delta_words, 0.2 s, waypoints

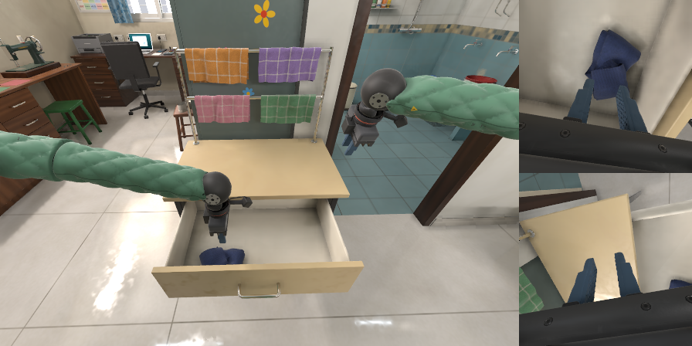R 273 354 555, -2 94 34, 2 34 -94, 26. L -119 591 403, 0 100 0, 3 0 -100, 31. Base. Head 0 39. Camera 1363, 0 64 77, 100 0 0

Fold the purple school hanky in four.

R right 0 L right 9 up 17 away 4 tipaway 0 B500500500
